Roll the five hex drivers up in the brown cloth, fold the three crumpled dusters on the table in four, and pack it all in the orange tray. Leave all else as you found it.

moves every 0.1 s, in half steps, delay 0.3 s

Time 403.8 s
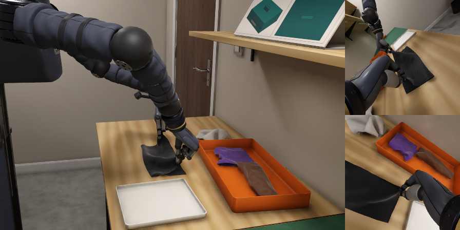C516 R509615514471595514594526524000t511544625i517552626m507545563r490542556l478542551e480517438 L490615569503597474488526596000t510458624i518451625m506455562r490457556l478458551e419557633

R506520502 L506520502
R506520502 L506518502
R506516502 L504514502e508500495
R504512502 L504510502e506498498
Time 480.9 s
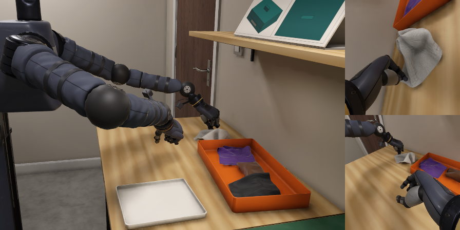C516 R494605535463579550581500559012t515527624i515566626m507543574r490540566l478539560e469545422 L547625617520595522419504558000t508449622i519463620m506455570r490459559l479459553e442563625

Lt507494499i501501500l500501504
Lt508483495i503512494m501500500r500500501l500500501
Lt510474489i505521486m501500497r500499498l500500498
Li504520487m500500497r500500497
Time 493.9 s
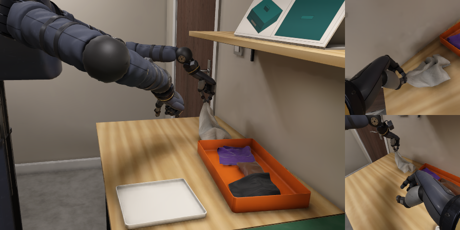C516 R494580535463579550581500559012t515527624i515566626m507543574r490540566l478539560e469520422 L537587616500600500402500481000t515460623i517446624m507455563r490457556l478458551e435536634

L457464489500504498500t501483493
L457464489500504498500
L457464487500506498500
L457464487500506498500
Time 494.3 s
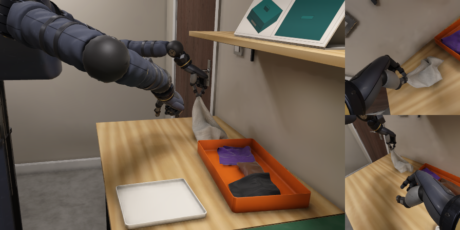C516 R494580535463579550581500559012t515527624i515566626m507543574r490540566l478539560e469520422 L528579614503600500401503484000t516460623i518447624m507455563r490457556l478458551e428535642

L457464487500504498500e472482526
L457464485500504498500
L459464481500506496500
L462466475500506496500
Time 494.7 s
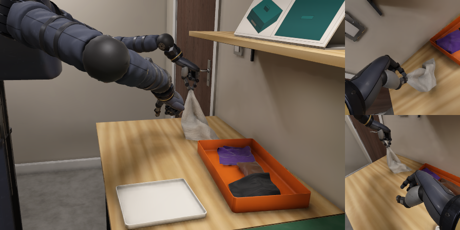C516 R494580535463579550581500559012t515527624i515566626m507543574r490540566l478539560e469520422 L519572611505600501401505488000t516460623i518447624m507455563r490457556l478458551e422532647

L462466473500506498500
L464466471498506498500
L464466469498506498500
L462468469500506496500
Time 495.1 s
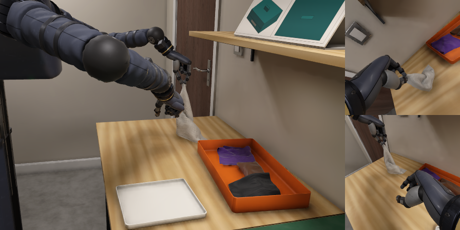C516 R494580535463579550581500559012t515527624i515566626m507543574r490540566l478539560e469520423 L511564606508600501401508492000t516460623i518447624m507455563r490457556l478458551e417530651

L464466469500506496500
L464466467500506498500
L464466467500506498500
L464468469500508496500
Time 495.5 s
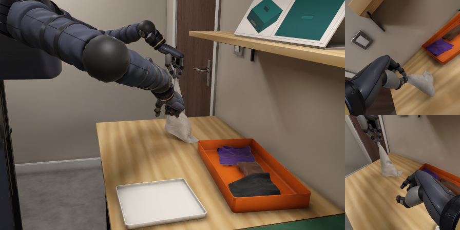C516 R494580535463579550581500559012t515527624i515566626m507543574r490540566l478539560e469520423 L503557600511599500401511496000t516460623i518447624m507455563r490457556l478458551e415528652

L464470471500508496500
L468472472500506498500
L474474472500506498500
L482478475498506500500
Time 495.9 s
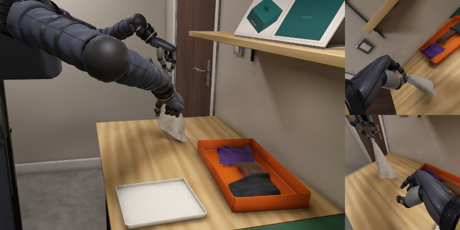C516 R494580535463579550581500559012t515527624i515566626m507543574r490540566l478539560e469520423 L495550593513599500401513501000t516460623i518447624m507455563r490457556l478458551e414527653

L487484479498504500500
L491490485500504500500
L495496492e506492498
L496498496
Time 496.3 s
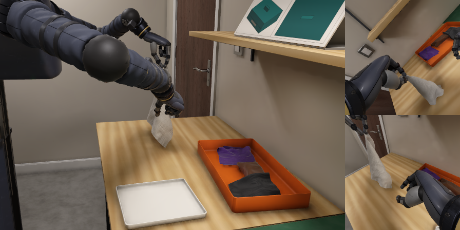C516 R494580535463579550581500559012t515527624i515566626m507543574r490540566l478539560e469520423 L491546587514599499401514505000t516460623i518447624m507455563r490457556l478458551e416526653

hold
L500500500
hold
hold
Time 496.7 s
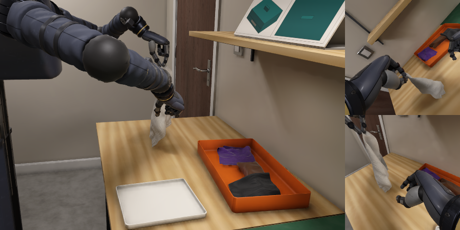C516 R494580535463579550581500559012t515527624i515566626m507543574r490540566l478539560e469520423 L490545586514599499401514506000t516460623i518447624m507455563r490457556l478458551e417525653

hold
hold
hold
hold
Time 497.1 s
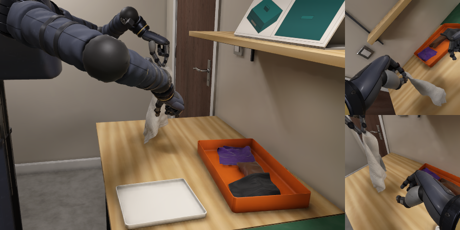C516 R494580535463579550581500559012t515527624i515566626m507543574r490540566l478539560e469520423 L490545586514599499401514506000t516460623i518447624m507455563r490457556l478458551e417525653

hold
hold
hold
hold
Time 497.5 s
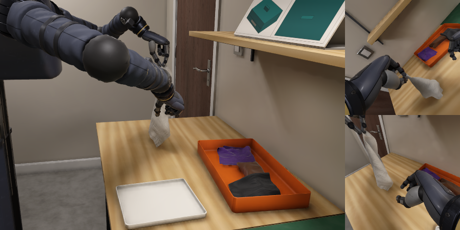C516 R494580535463579550581500559012t515527624i515566626m507543574r490540566l478539560e469520423 L490545586514599499401514506000t516460623i518447624m507455563r490457556l478458551e417525653

hold
hold
hold
hold
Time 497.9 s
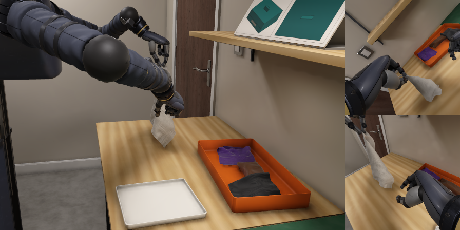C516 R494580535463579550581500559012t515527624i515566626m507543574r490540566l478539560e469520423 L490545586514599499401514506000t516460623i518447624m507455563r490457556l478458551e417525653

hold
hold
hold
hold
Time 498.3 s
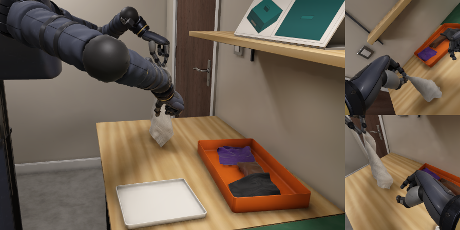C516 R494580535463579550581500559012t515527624i515566626m507543574r490540566l478539560e469520423 L490545586514599499401514506000t516460623i518447624m507455563r490457556l478458551e417525653

hold
hold
hold
hold
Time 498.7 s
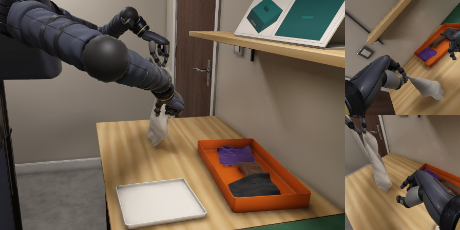C516 R494580535463579550581500559012t515527624i515566626m507543574r490540566l478539560e469520423 L490545586514599499401514506000t516460623i518447624m507455563r490457556l478458551e417525653

hold
hold
hold
hold
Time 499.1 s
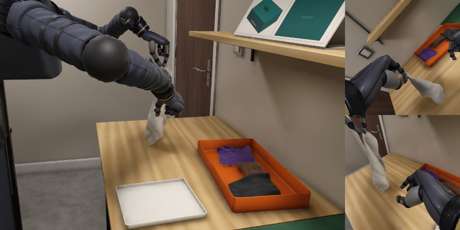C516 R494580535463579550581500559012t515527624i515566626m507543574r490540566l478539560e469520423 L490545586514599499401514506000t516460623i518447624m507455563r490457556l478458551e417525653

hold
hold
hold
hold
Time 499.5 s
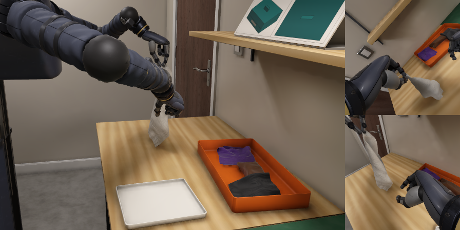C516 R494580535463579550581500559012t515527624i515566626m507543574r490540566l478539560e469520423 L490545586514599499401514506000t516460623i518447624m507455563r490457556l478458551e417525653

hold
hold
hold
hold
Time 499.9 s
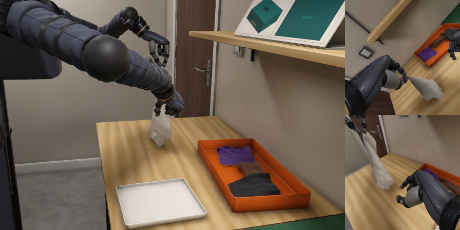C516 R494580535463579550581500559012t515527624i515566626m507543574r490540566l478539560e469520423 L490545586514599499401514506000t516460623i518447624m507455563r490457556l478458551e417525653

hold
hold
hold
hold
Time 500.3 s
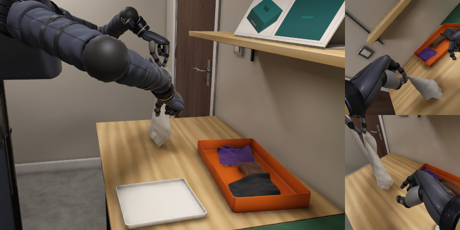C516 R494580535463579550581500559012t515527624i515566626m507543574r490540566l478539560e469520423 L490545586514599499401514506000t516460623i518447624m507455563r490457556l478458551e417525653

hold
hold
hold
hold
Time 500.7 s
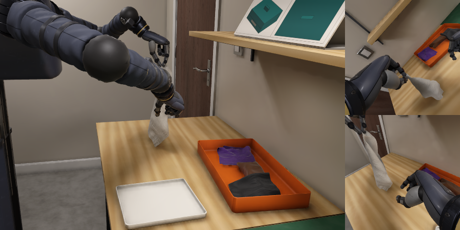C516 R494580535463579550581500559012t515527624i515566626m507543574r490540566l478539560e469520423 L490545586514599499401514506000t516460623i518447624m507455563r490457556l478458551e417525653

hold
hold
L500500500500502500500
L500498500500504500500
L500498500500508500500
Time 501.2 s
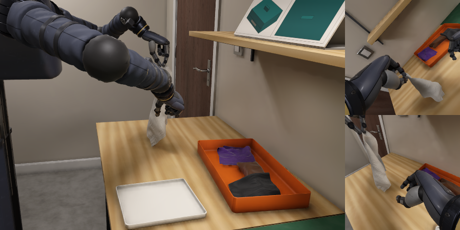C516 R494580535463579550581500559012t515527624i515566626m507543574r490540566l478539560e469520423 L490545586514599499401514506000t516460623i518447624m507455563r490457556l478458551e417525653

L500496500500512500500
L500496502500516500500
L500494500500520500500
L500494500500524500500
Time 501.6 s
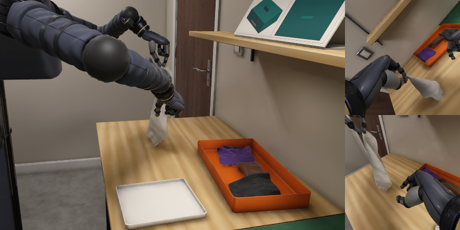C516 R494580535463579550581500559012t515527624i515566626m507543574r490540566l478539560e469520423 L490545586514599499402514510000t517460623i518447624m507455563r490457556l478458551e416524654

L500492500500526500500
L500492502500528500500
L500492502498532500500
L500492502498532500500
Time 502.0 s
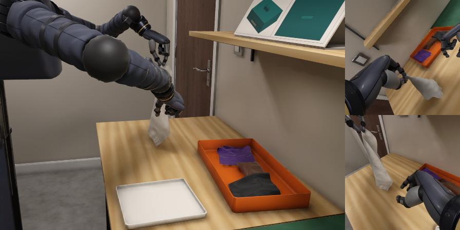C516 R494580535463579550581500559012t515527624i515566626m507543574r490540566l478539560e469520423 L491544586514599497404514526000t517460623i518447624m507455563r490457556l478458551e413523655

L500492500500532500500
L500492500500532500500
L500492500500530500500
L500492500500530500500
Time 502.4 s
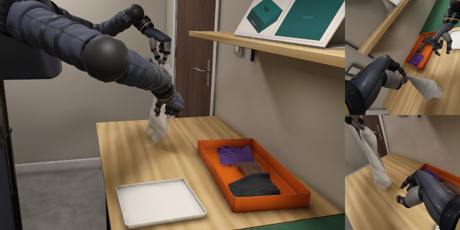C516 R494580535463579550581500559012t515527624i515566626m507543574r490540566l478539560e469520423 L490542586512599493413514547000t517460623i518447624m507455563r490457556l478458551e411522656

L500494500500532500500
L500494500500532500500
L500496500500532500500
L500496500502532500500
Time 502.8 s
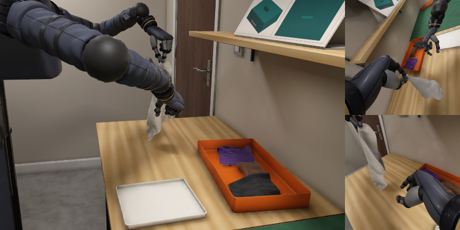C516 R494580535463579550581500559012t515527624i515566626m507543574r490540566l478539560e469520423 L490540586511599491426514565000t517460623i518447624m507455563r490457556l478458551e411521656

L500498500502532500500
L502496500502530500500
L502498500502530500500
L500498500500532500500
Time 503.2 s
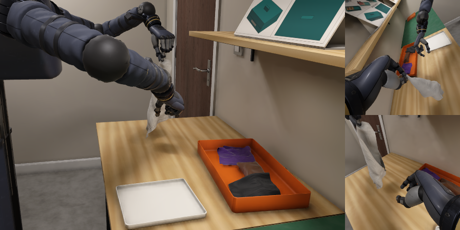C516 R494580535463579550581500559012t515527624i515566626m507543574r490540566l478539560e469520423 L490539586508599489443514581000t517460623i518447624m507455563r490457556l478458551e415522655

L500498500500532500500e521498489
L500496500502530500500
L500496500502530502500
L500498500502532502500
